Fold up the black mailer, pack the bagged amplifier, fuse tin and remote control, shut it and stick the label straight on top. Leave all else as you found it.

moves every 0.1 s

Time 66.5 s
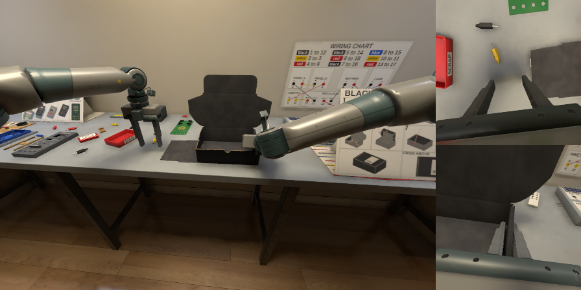C532 R537583393504550587600502495016e610513317 L426585386500600500600500496068e381518315 E500532

hold
R507519501505502497500e492513511 L509499504500502500477
R508518501501503498500 L517499508500503500500
R508515501501503498500 L517500508500503500500
R507510502503502498500
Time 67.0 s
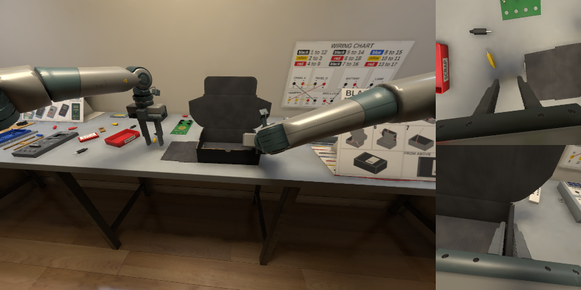C532 R538585392504556583600502494016e610512316 L430585388500600500600500493045e384518316 E500532

R504506503506501498500
R503504502507501498500
hold
hold
hold
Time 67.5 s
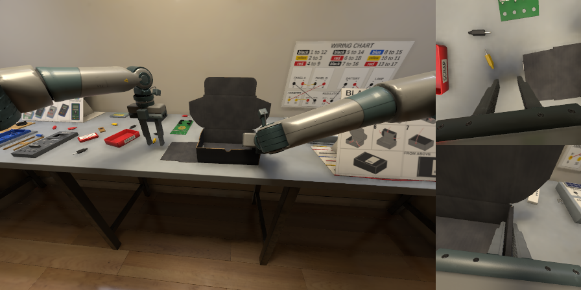C532 R538585392505555583600501493016e609511316 L430585388500600500600500493045e384518317 E500532

R502505501505500499492 L501499499
L502501498
L503507498
L504515499
L506517499
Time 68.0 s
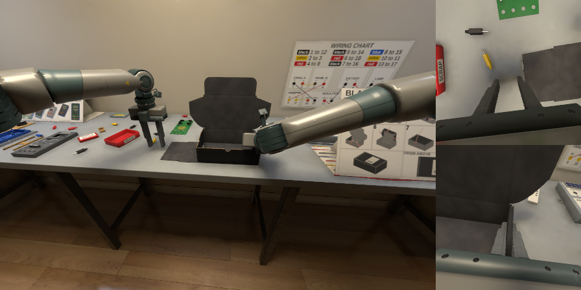C532 R538585392506555583600500493009e609511316 L431588388500600500600500493045e384519317 E500532

L508513499
L511506499
L512502499
L510499499
L507497499
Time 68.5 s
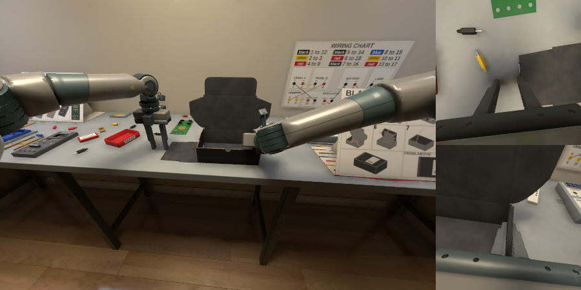C532 R539585392506555583600500493009e609511316 L434590388499600500600501493044e386520318 E500532

L506492498
L507487498
L508481498500500497500
L510477499500500495500
L514474499500501493500
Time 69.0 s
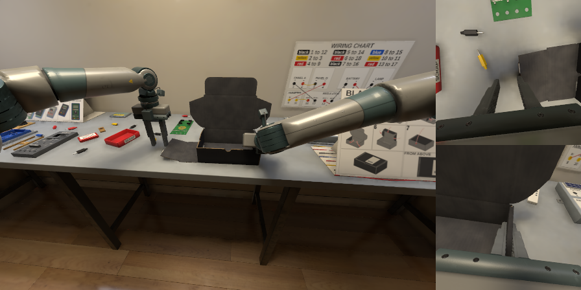C532 R539585392506555583600500493009e609511316 L435584388501600500600499493044e386518318 E500532

L517474498499501493500e505493499
L521476498499501494500e509492501
L523479497500500495500
L523482498500500496500
L518487498500500496500
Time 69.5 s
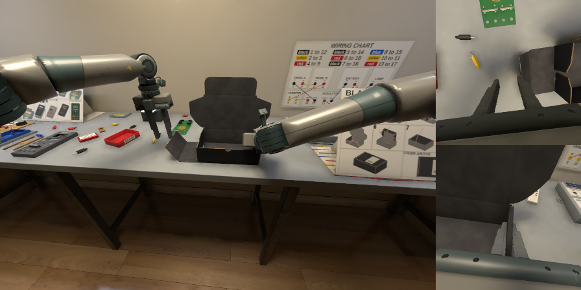C532 R539585392506555583600500493009e609511316 L442575387508600500599492493045e388514317 E500532

L498496500500501499500
L476507501500500502500
L464523502500500504500
L466534502500500505500e486514498
L477536501500500505500
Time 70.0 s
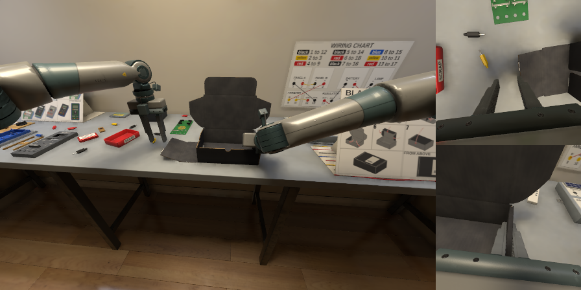C532 R539585392506555583600500493009e609511316 L433582388505600499600495493045e385517316 E500532

L490531500501500504500
L502521499
L510510499500500498500
L514498499500500486500
L515490499500500475500
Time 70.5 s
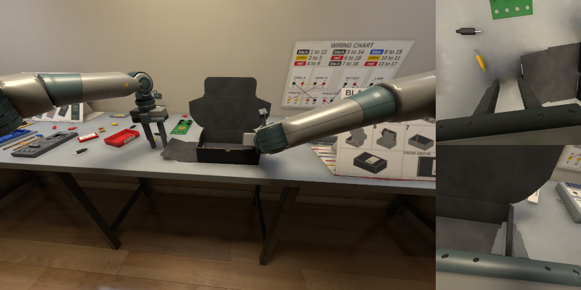C532 R538585392506555583600501493009e609511316 L434588388510600500599490493045e383521317 E500532

L515485499501501468500
L519484499503501468500
L525484499504501475500e478518489
L530486498505501483500
L531494498
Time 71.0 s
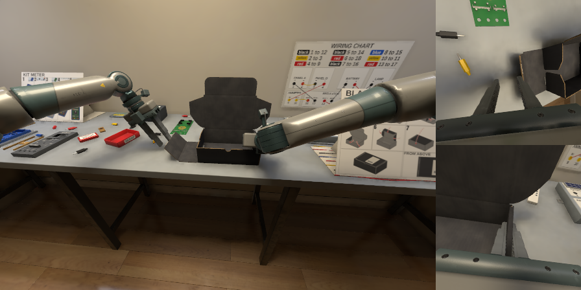C532 R539585392506555583600500493009e610511316 L443582387545589504589455490045e371529311 E500532

L529501498504500497500
L526496499504500496500
L525485498505501492500
L530476498504502487500
L537474497503503485500
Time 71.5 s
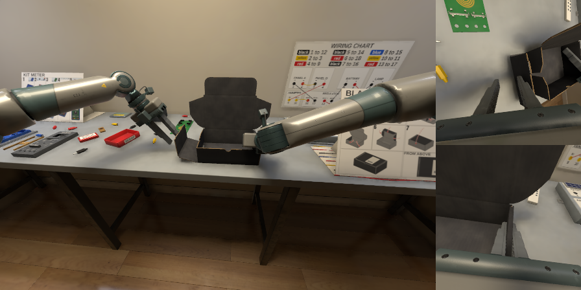C532 R539585392505555583600500493009e609511316 L454578387554584508584447486045e371530311 E500532

L543479497502503484500e504508506
L547484497501503485500
L548492497501502487500
L548498496500502491500
L549503494
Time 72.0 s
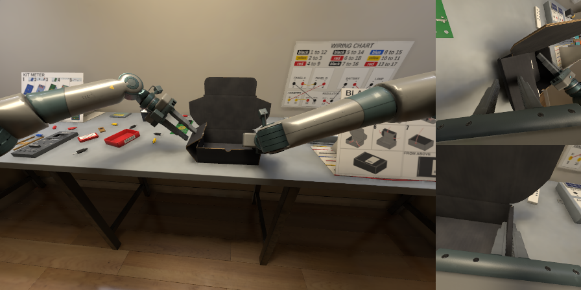C532 R539585392505555583600500493009e609511316 L473572386569572508572433483046e373534314 E500532

L548504492500500501500e524490515
L538504493501498513500e534471515
L523502495502496526500e546449512
L511502498503494536500e559438511
L506504500503493540500e570437510
